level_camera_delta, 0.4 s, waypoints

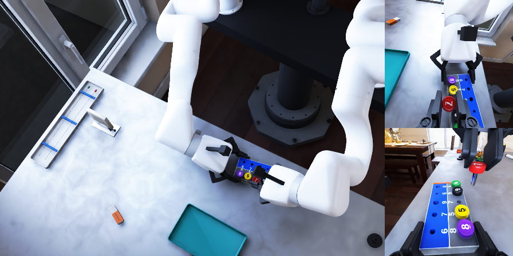R -31 1281 426, 85 39 -36, -39 0 -92, 70. L 28 1192 355, -65 65 41, 45 -11 88, 21. Camera 1307, -13 91 40, 99 14 0

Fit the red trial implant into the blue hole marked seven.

R498499495500503500490 L497501504500500500479
